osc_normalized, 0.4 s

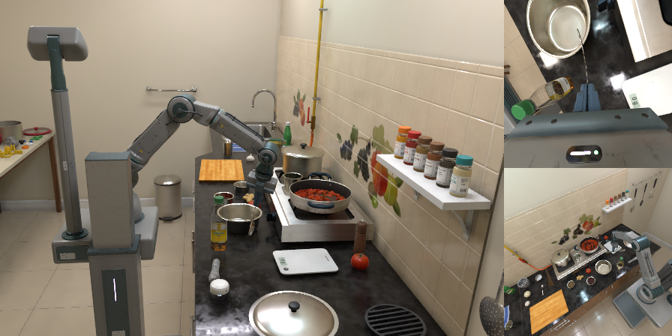R -11 -524 199, 22 13 -97, -33 -92 -20, 1. Base. Camera -1566 -272 861, 94 -14 -31, -14 -99 3

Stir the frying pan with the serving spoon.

[-0.347, 0.214, -0.516, 0.406, 0.284, 0.428, 1.00, 0.000, 0.000, 0.000]
